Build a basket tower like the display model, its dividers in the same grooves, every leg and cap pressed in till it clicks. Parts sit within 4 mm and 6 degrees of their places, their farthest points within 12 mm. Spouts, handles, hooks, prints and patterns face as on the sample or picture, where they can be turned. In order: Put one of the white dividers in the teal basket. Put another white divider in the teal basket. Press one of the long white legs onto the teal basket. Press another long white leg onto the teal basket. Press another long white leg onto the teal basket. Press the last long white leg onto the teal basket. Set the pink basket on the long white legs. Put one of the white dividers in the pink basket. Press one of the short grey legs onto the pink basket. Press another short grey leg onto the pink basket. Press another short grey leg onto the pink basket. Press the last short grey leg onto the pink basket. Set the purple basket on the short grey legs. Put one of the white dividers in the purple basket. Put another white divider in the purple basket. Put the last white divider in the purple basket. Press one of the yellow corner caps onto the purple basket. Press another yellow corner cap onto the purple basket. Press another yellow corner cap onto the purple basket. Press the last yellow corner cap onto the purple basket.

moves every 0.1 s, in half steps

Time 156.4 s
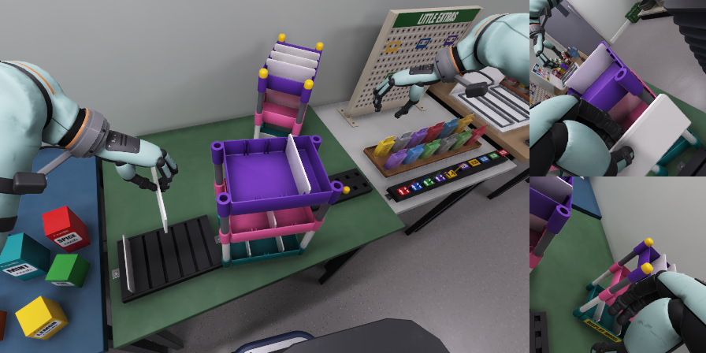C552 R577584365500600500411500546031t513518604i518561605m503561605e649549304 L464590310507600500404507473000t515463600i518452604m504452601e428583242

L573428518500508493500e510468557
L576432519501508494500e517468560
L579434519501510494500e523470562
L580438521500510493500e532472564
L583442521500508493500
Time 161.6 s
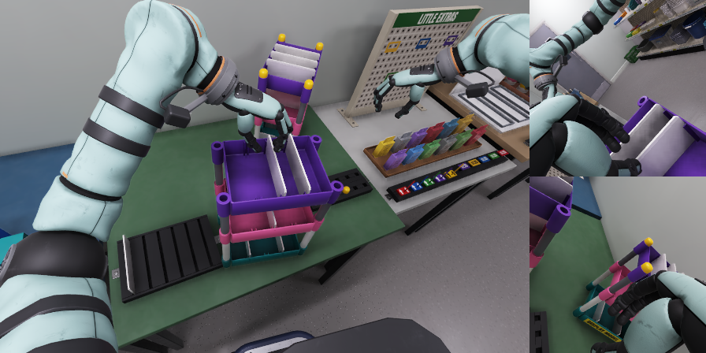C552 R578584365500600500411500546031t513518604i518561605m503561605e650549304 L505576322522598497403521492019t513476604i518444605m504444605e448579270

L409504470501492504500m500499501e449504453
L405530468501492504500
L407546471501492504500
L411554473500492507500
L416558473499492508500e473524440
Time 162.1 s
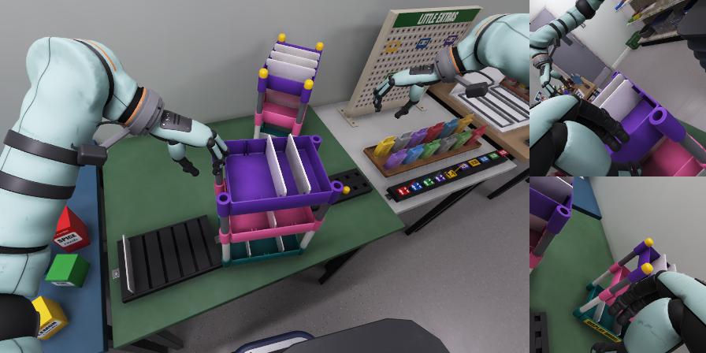C552 R577584365500600500411500546031t513518604i518561605m503561605e650549304 L480587315517599499403517484022t513478604i518444605m504443606e435583254

L418562473499492508500e483528443
L421566474500492507500
L424570474500490507500
L426570477500490507500
L429572478499492508500
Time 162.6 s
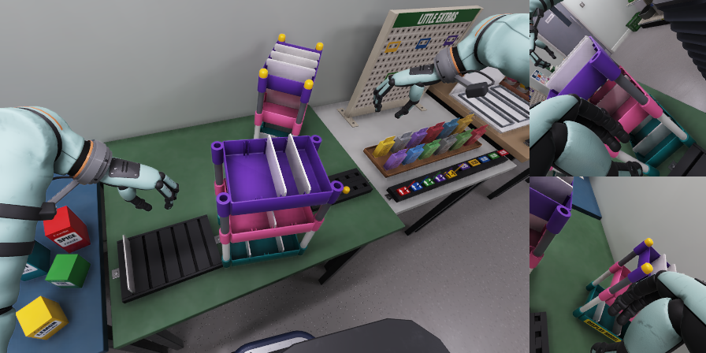C552 R577584365500600500411500546031t513518604i518561605m503561605e650549304 L458607308511599501404511475022t513478604i518444605m504443606e432590238

L432576478500492510500e511530465
L435578478500490510500e518534470
L437580479499490508500e519532476
L441584481500492507500
L445586483500492507500
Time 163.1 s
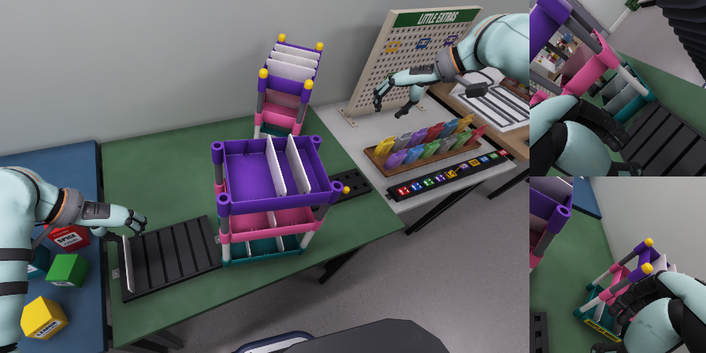C552 R577584365500600500411500546031t513518604i518561605m503561605e649549304 L440630302505600501406505467022t513478604i518444605m504443606e436599230

L454590484500492507500
L463592487500492507500
L475588493499494506500
L488580497499496506500
L496560498e526516515
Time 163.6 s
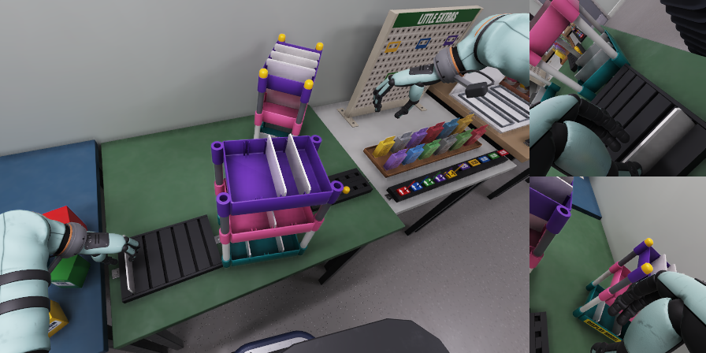C552 R577584365500600500411500546031t513518604i518561605m503561605e649549304 L432653300501600500407501462022t513478604i518444605m504443606e443605230

L502540499
L503518500
L502502499
hold
hold
hold
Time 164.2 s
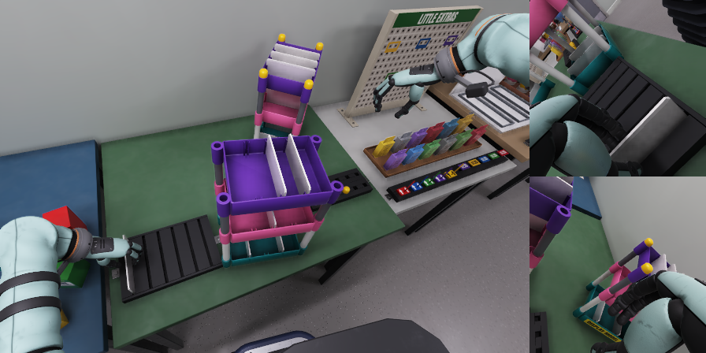C552 R577584365500600500411500546031t513518604i518561605m503561605e649549304 L432659300500600500408500462022t513478604i518444605m504443606e445606232

hold
L503498500
hold
L502496499
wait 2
Lt500496500i500503500m500503500
Lt501492499i501506499m500506498
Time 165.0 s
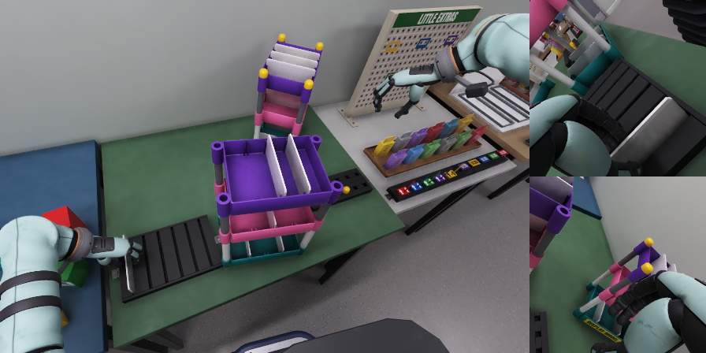C552 R577584365500600500411500546031t513518604i518561605m503561605e649549304 L432659300500600500408500462021t513478604i518444606m504444606e445606232

Lt501488497
Lt502488496i500506498m500506497
Lt502489496i500506498m500506497
Lt502490496i499506498m500505497
Lt502490495i499506498m500505497
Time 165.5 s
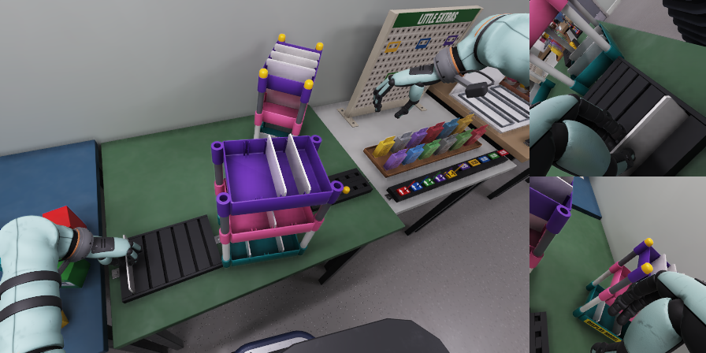C552 R577584365500600500411500546031t513518604i518561605m503561605e649549304 L432659300500600500408500462000t515465601i518452604m504452602e445606232

Lt501490495m500505497
hold
hold
L502470499
L503440500
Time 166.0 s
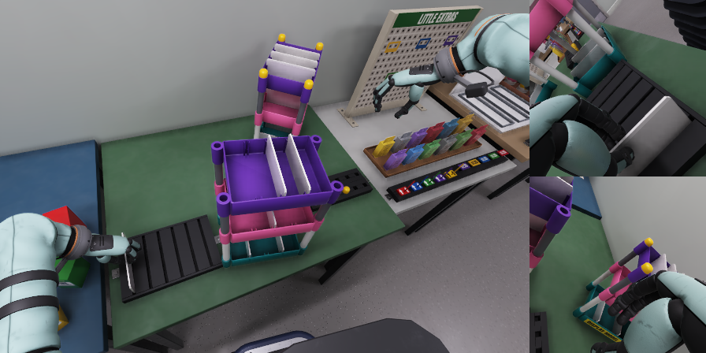C552 R577584365500600500411500546031t513518604i518561605m503561605e649549304 L432655300500600500407500462000t515464600i518452604m503453601e445606231

L510420503500502497500
L521406505501506494500
L530400508501506494500
L537402510501506494500e473474507
L544404512500508493500e476472515
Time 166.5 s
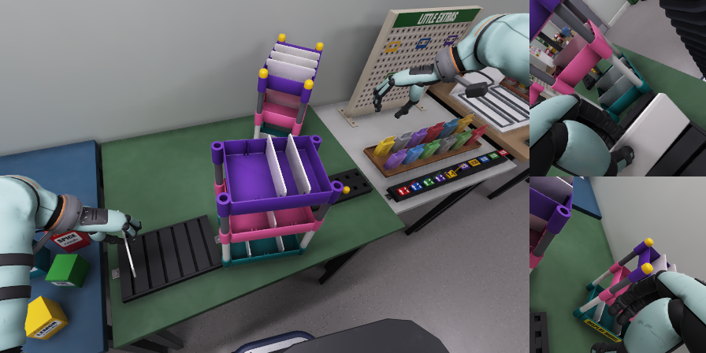C552 R577584365500600500411500546031t513518604i518561605m503561605e649549304 L440630303503600501406503467000t515463600i518451604m503453601e437600229

L549406513500508493500e475468521
L552408514500508493500e476466525
L553410515500508493500e479464533
L556412516500508493500e483462537
L560412518500510493500e488462541
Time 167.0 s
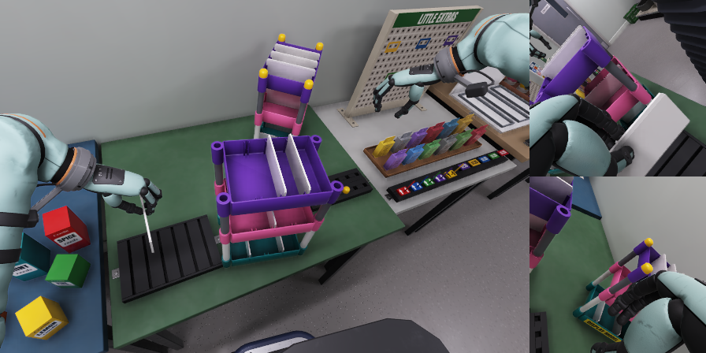C552 R577584365500600500411500546031t513518604i518561605m503561605e649549304 L455605307509600500404508474000t515463600i518451604m503453601e431591236

L563414518500510493500e493462548
L563416518500508493500e498464551
L563418518500508493500
L569422519500508493500
L571424520500508493500
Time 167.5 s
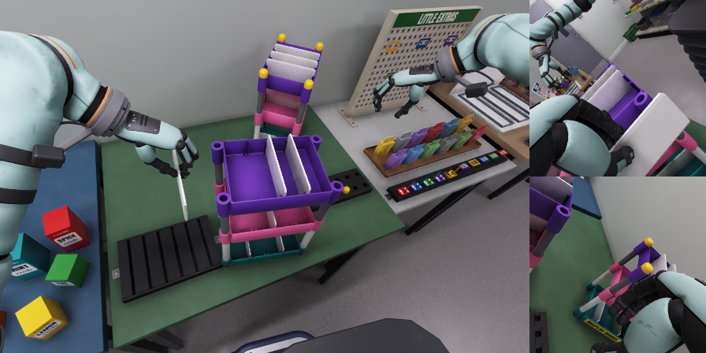C552 R577584365500600500411500546031t513518604i518561605m503561605e649549304 L473584313514599498402513482000t515463600i518451604m503453601e430580249

L571426520501508494500
L575432522501508494500e532470564
L578440522500508493500e540476565
L581456523500506493500e544484557
L575476522501504494500e545494549
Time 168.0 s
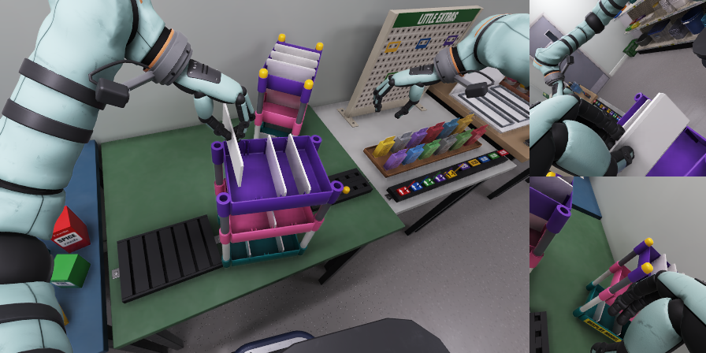C552 R578584365500600500411500546031t513518604i518561605m503561605e650549304 L494569320518598496402518489000t515463600i518451604m503453601e438571266

L555508514500504497500e540514528
L535538507500504497500
L516544501
L502536499
L498520497502500499500
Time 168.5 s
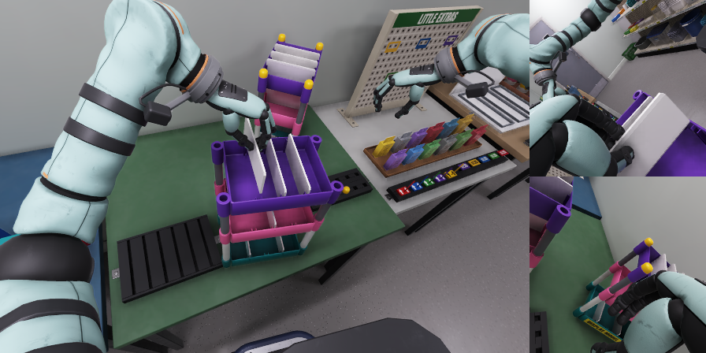C552 R578584365500600500411500546031t513518604i518561605m503561605e650549304 L501578323520598496402520492000t515463600i518451604m503453601e445578269

hold
hold
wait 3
L498498497
hold
hold
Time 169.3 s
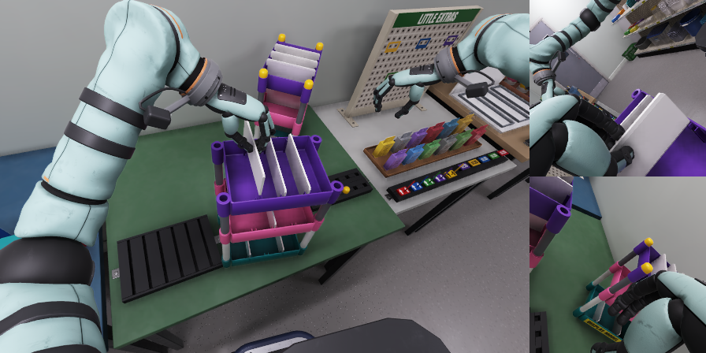C552 R578584365500600500411500546031t513518604i518561605m503561605e650549304 L501578322520598497402520492000t515463600i518451604m503453601e445578268

hold
L500500497500506497500
L500502497501510494500
L500504497
L500508497
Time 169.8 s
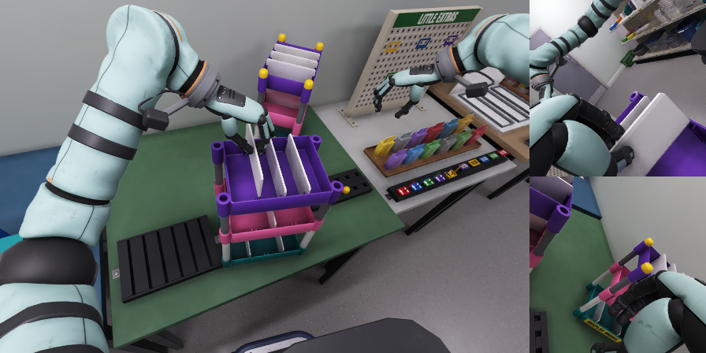C552 R578584365500600500411500546031t513518604i518561605m503561605e650549304 L501579322522597496403522496000t515463600i518451604m503453601e446579268

L499512496500502500500
L499516496
L500522497
L499526498
L499526498
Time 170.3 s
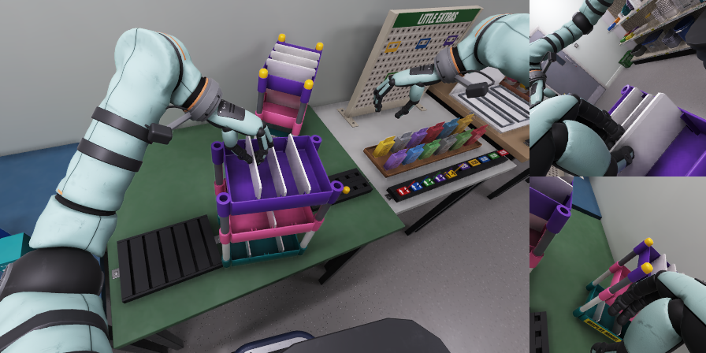C552 R578584365500600500411500546031t513518604i518561605m503561605e650549304 L501585322522597495403522497000t515463600i518451604m503453601e447583267

L500524497
L499518496
L498510497
L499504498
hold
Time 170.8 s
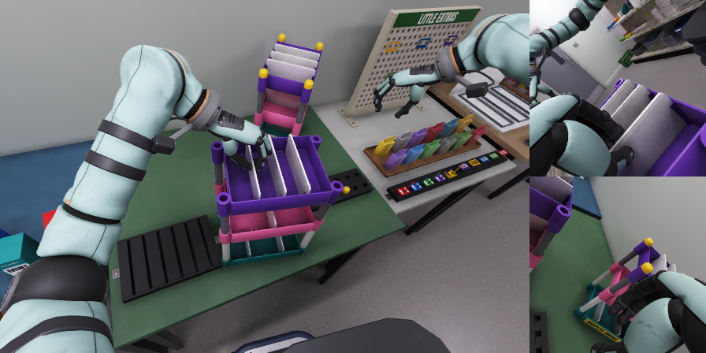C552 R578584365500600500411500546031t513518604i518561605m503561605e650549304 L501590322522597496403522497000t515463600i518451604m503453601e447585265

hold
Rt500497500i500503500m500503500 L500496497t500494497i500505498m500503498
L500494497t500498499i500502499m500501499
Lt500501500i500499500m500499500
Lt500501500i500498500
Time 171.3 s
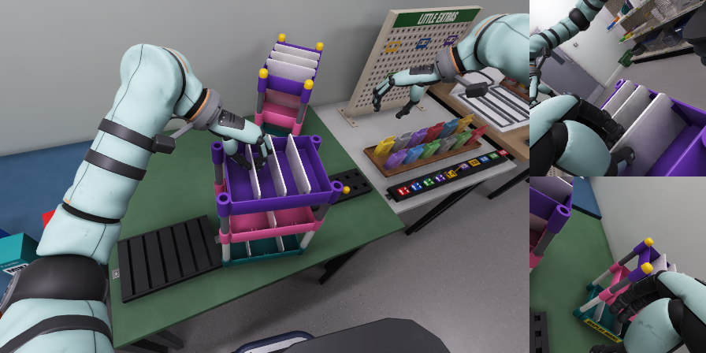C552 R578584365500600500411500546036t513515604i518564605m503564605e650549304 L501590322522597496403522497001t515465600i518450604m503452601e447585265

Lt500502500i500498500m500498500
R499500496 Lt500502500i500498500m500497500
R491524492500498500500 L498496497t500502500i500498500
R482552489500496500500 L498492497t499505501i500498500m500497501
R473576487500496500500 L499476498t499508503i500497501m500497503e502492509
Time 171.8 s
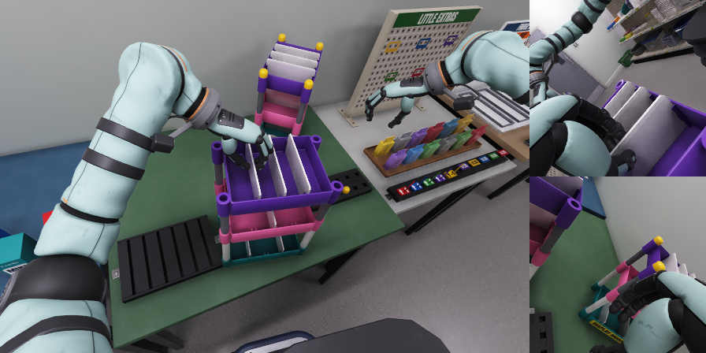C552 R575593363500600500410500544037t513515604i518564605m503564605e649552304 L501589322522597496403522497008t515468601i518447604m503448602e447585265

R467592485500494500500 L498458497500498500500t498509503i500497501m500496503e497482512
R464598482500492500500 L480452490501492502500t499507503i500497501
R466598480500492500500 L457458482502486506500m500497501
R465598479503492500500 L433470470500480507500t499503501
R463598480503492500500 L416480463500474507500e443488445
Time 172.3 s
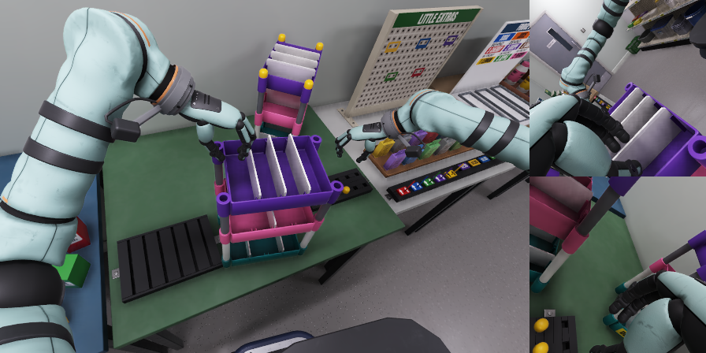C552 R566621359500600500407500537037t513515604i518564605m503564605e643568304 L490579318518598499403518484020t513477604i518444605m503444605e439579262

R464598482500492500500 L409486460500470510500e445490439
R465598483500494500500 L410490462499470513500e448488436
R468600484502494499500 L411494463498470511500e452484434
R471600484502494499500 L411496463498470511500e455482431
R477592485501494502500 L411496463497470512500e462482434
